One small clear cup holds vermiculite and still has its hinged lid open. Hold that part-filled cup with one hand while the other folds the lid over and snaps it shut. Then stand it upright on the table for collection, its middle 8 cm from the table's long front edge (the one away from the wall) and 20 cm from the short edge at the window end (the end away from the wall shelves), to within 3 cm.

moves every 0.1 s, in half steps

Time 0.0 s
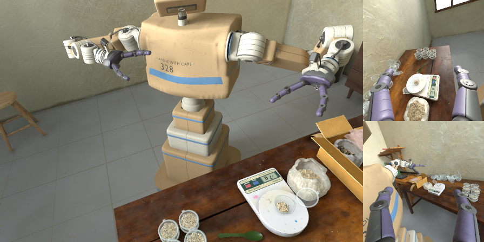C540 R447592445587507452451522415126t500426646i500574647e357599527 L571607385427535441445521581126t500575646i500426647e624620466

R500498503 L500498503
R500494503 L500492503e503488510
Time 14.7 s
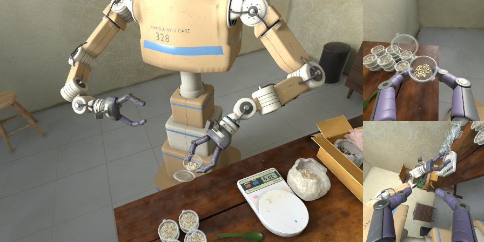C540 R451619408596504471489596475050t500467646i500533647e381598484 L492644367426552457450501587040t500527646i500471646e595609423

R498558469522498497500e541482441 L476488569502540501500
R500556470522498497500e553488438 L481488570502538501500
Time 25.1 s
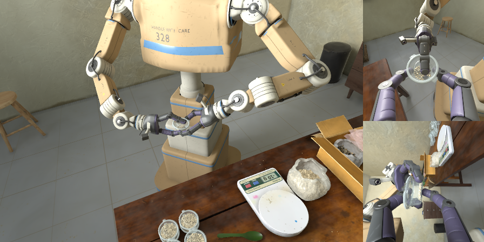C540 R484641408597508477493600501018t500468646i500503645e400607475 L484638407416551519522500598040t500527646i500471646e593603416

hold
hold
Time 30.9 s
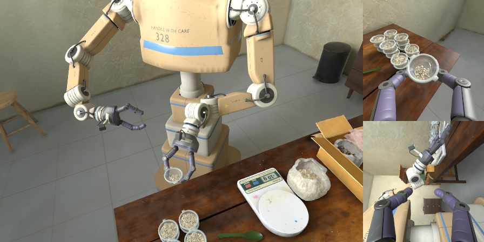C540 R445634417597508476492600501046t500469646i500531647e377596488 L474657364462553424410499544038t500527645i500472646e558625429

R492496504 L481550461498460499500
R495496504 L482560460498462499500
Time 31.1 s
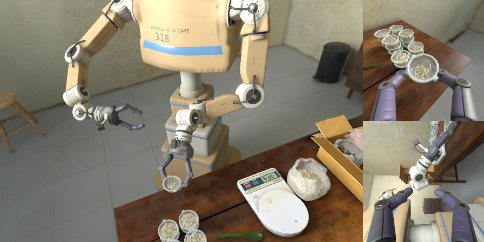C540 R444634418597508477492600501046t500469646i500531647e377596488 L472662359474553420405500531038t500527645i500472646e547625429

R498496503 L485564469498468499500
R499496502 L490562480498478499500
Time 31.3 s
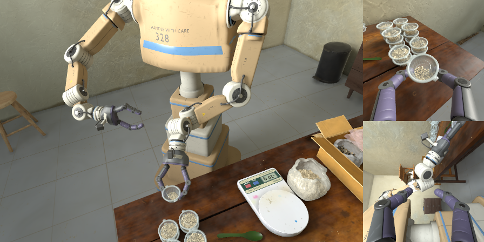C540 R443634418597508477493600501046t500469646i500531647e377596488 L471670355484553417402500519038t500527645i500472646e535623432

L496550489500488500500
R503498502 L500532497e468484499
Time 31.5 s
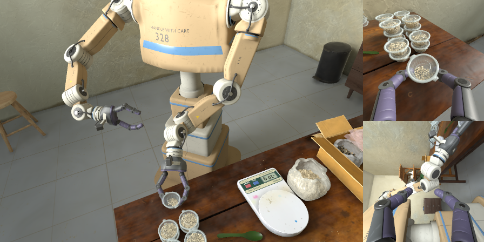C540 R443634418597508477493600501046t500469646i500531647e376596488 L470676354489553416401501513038t500527645i500472646e528621434

L500518500e486490492
L503510500500500500500e492494494
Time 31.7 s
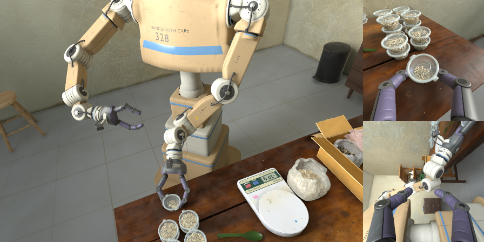C540 R443634418597508477493600501046t500469646i500531647e377596488 L470678354489553416401500513038t500527645i500472646e527620433

Le495496496
R502496501
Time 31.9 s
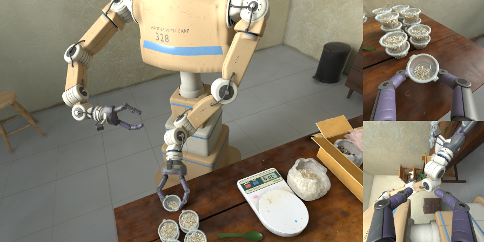C540 R443634418597508477493600501046t500469646i500531647e376596488 L470679354489553416401500513038t500527645i500472646e527620433

hold
hold
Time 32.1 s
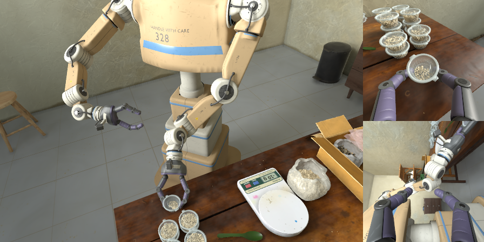C540 R443634418597508477493600501046t500469646i500531647e376596488 L470679354489553416401500513038t500527645i500472646e527620433

hold
hold
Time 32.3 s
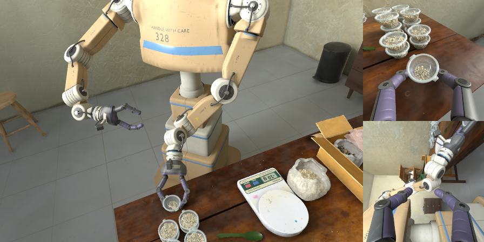C540 R443634418597508477493600501046t500469646i500531647e376596488 L470679354489553416401500513038t500527645i500472646e527620433

R505494504 L506496499
L507496500
